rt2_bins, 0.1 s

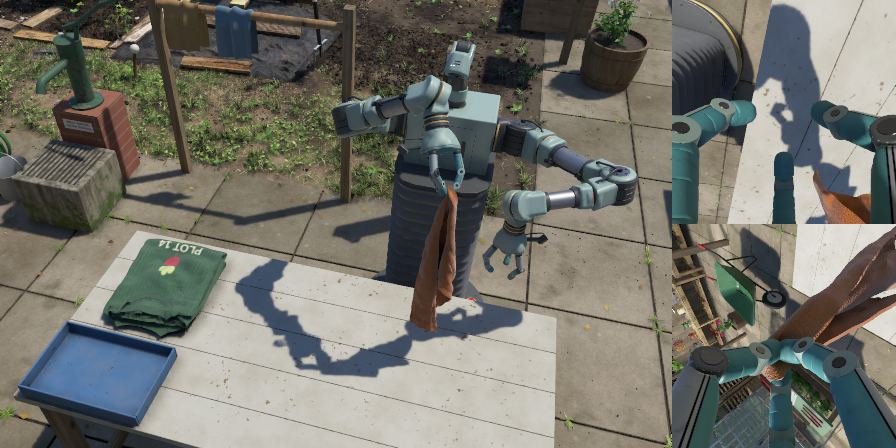R 592 40 581, 67 32 -67, -73 44 -52, 0, tips 0 -10 144, 4 -1 145, -10 2 146. L 434 233 206, 4 0 -100, 70 71 3, 50, tips 0 33 147, 29 -17 146, -29 -17 147. Base. Camera 1757 86 1523, -71 -19 -68, -27 96 1

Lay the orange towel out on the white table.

0 128 128 128 128 128 128 181 128 128 128 128 128 128 128 128 128 131 123 135 128 118 129 191 128 128 128 128 128 128 128 128 128 128 128 128
